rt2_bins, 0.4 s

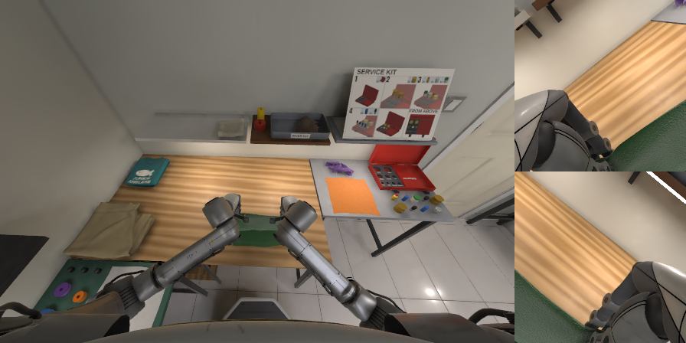R 489 -118 160, -1 1 -100, 100 0 -1, 0, tips 16 38 135, 26 53 135, 4 54 135, -11 51 131. L 500 91 161, -1 -1 -100, -99 12 1, 1, tips 16 -38 134, 26 -55 136, 6 -55 137, -11 -51 131. Base. Head 0 48. Camera 133 0 847, 67 0 -75, 0 -100 0

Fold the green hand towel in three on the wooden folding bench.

0 142 127 115 130 144 128 255 128 128 128 128 128 128 128 128 128 128 128 128 141 127 115 129 144 126 255 128 128 128 128 128 128 128 128 128 128 128 128 128 128 128 128 128
